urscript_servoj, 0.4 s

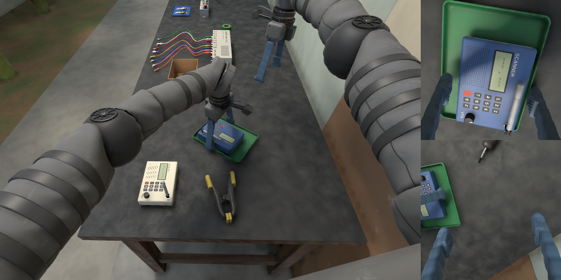R joints 93 20 -98 19 -117 116 -82, 710 -363 193, -6 7 -100, 67 -74 -9, 124. L joints 77 -19 -92 33 -126 90 -112, 603 -168 33, 5 -7 -100, -66 75 -9, 118. Camera 95 -17 622, 63 -14 -77, -22 -98 0
servoj([1.6315, 0.3557, -1.7163, 0.3316, -2.0406, 2.0194, -1.4278]) # right
rq_move(0) # right
servoj([1.3427, -0.3328, -1.6052, 0.5734, -2.1913, 1.5795, -1.9614]) # left
rq_move(12) # left

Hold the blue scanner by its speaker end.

servoj([1.5922, 0.5890, -1.5860, 0.9312, -2.1167, 1.9703, -1.0329]) # right
servoj([1.4059, -0.2210, -1.5350, 0.7595, -2.1607, 1.6506, -1.9557]) # left
rq_move(67) # left
